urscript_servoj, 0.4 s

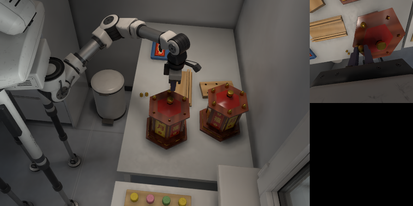R joints -47 108 74 93 70 104 137, 738 -23 248, -1 0 -100, -14 -99 1, 17. Torso joints 529. Base. Camera 564 -792 1102, 8 62 -78, 100 -9 3
servoj([-0.8242, 1.8922, 1.2931, 1.6226, 1.2164, 1.8175, 2.3972])
rq_move(217)
set_torso([0.529])
set_base([0.000, 0.000, 0.0000])

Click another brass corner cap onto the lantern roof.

servoj([-0.5740, 1.9183, 1.3512, 1.4331, 1.2464, 1.8223, 2.4181])
rq_move(255)
